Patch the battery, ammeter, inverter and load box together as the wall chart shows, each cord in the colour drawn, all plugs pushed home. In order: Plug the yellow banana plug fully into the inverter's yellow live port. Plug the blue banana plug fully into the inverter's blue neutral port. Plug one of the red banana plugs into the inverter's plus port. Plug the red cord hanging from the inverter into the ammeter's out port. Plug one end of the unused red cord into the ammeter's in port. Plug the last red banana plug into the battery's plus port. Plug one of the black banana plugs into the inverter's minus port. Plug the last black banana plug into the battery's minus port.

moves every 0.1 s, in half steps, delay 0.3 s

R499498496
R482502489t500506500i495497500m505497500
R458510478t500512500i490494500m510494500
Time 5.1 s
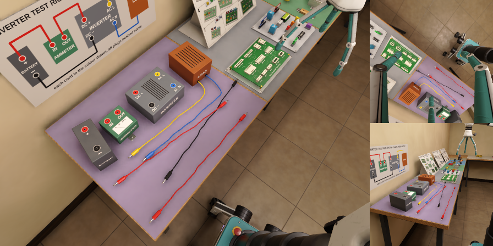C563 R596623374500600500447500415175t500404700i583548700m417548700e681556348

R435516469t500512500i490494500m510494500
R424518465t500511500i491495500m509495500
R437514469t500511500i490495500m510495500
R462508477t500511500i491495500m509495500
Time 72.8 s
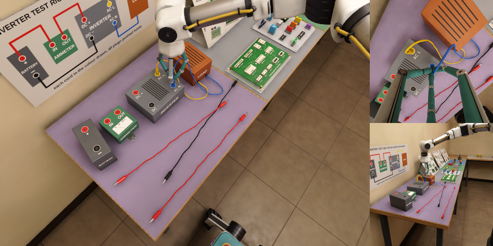C563 R495677388500600500584500446000t500496699i509506699m496502698e576571358

hold
hold
R504534497
R501516496t500517493i477484490m522488491
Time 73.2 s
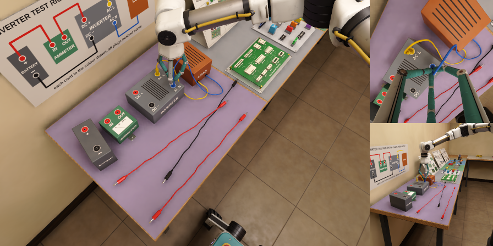C563 R495679388500600501584501445000t500497698i509507698m496502697e575573358

R499496496t500503498i490492496m508496498e502490500
R499480496t500489500i504500500m493505502
R499464496t500485501i508503501m488508502
R499434496t500485502i509504501m488509502
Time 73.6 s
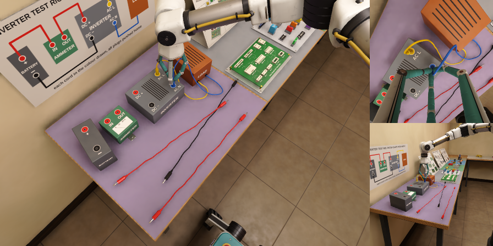C563 R495679388500600500584500445000t500497698i509507698m496502697e575573358

R503408493500504500500t500494501i506503501m493505501
R513398494500526500500i502501500m498501500
R525402492500552500500t500501500m501499500e537450505
R545424491500580500500i499500500
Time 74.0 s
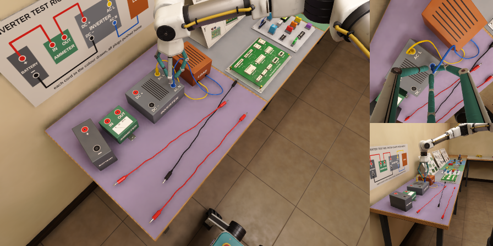C563 R495673389500600500584500445026t500480699i516509699m484510699e577568359

R561452489500598500500
R571480487500608498500
R569498490500612500500e563494503
R567510490500614500500
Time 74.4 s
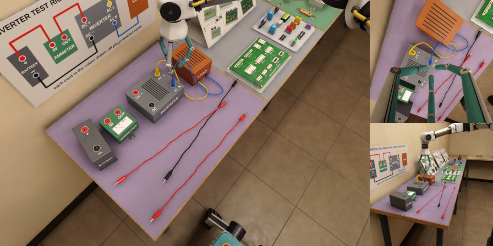C563 R499658388500600500563500422025t500481700i517510699m484509699e586561360

R561516489500614500500
R559520489498614500500
R557524489498614498500e548508497
R555526490500614498500
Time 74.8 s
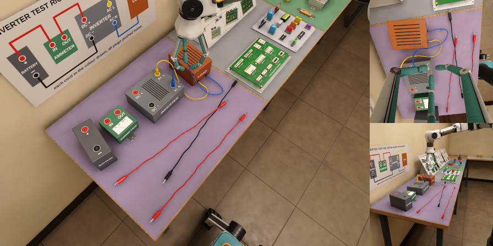C563 R511658387500600500504500400025t500481700i516510699m484509699e597560360

R553526490500612498500
R553528490500612500500
R555532490500614500500e547512493
R553534492500614500500
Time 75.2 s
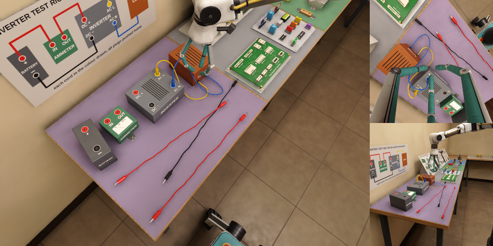C563 R521662386500600500442500419025t500481700i516510699m484509699e605561360

R551536490500614500500
R553540490500614500500
R555546490500614500500e541518492
R557554489500614500500
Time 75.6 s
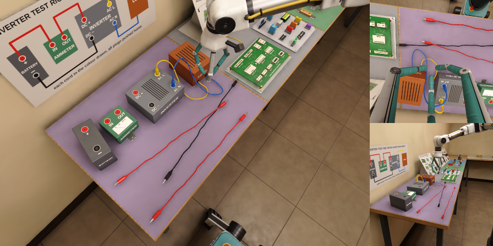C563 R528667385500600500407500463025t500481700i516510699m484509699e611563359

R557560489500608500500
R551566490500582500500
R541564492500552500500
R525544494
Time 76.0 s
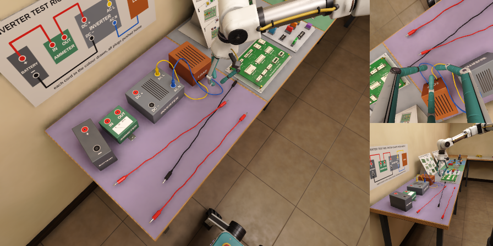C563 R539676384500600500406500535025t500481700i516510699m484509699e620567357

R512524496
hold
hold
hold
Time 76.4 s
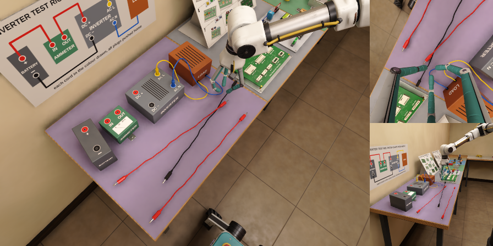C563 R545686383500600499421500561025t500481700i516510699m484509699e622570357

R500514484
R498530472500502500500
R496548462
R496554462502502498500
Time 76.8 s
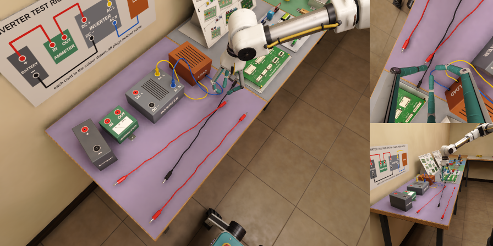C563 R545688383500600500421500562025t500481700i516510699m484509699e622571357

R498552470
R499544480
R500534490
R501526492
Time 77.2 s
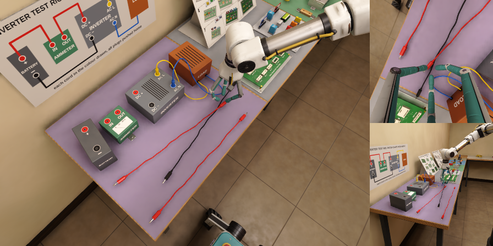C563 R545695378501600500422501563025t500481700i516510699m484509699e620573357

R504518489
R510508484
R513502482
R515500481
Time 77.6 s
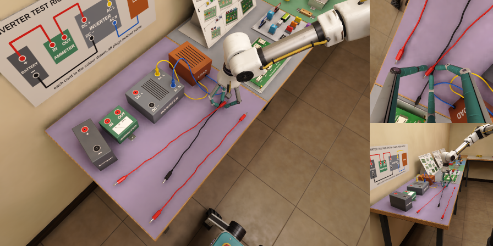C563 R545702376501600500422501563025t500481700i516510699m484509699e618576358

R512502484i500499500
R507504491
R501506496
R502508498
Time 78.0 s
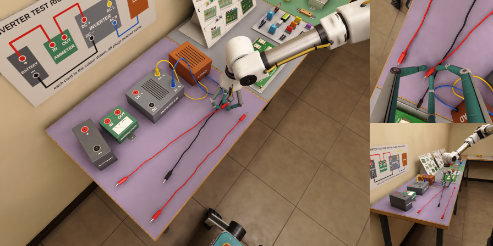C563 R547702374501600500422500563025t500481700i516510699m484509699e620576357

Ri500498501
hold
hold
Rt500505500i497497501m504498500
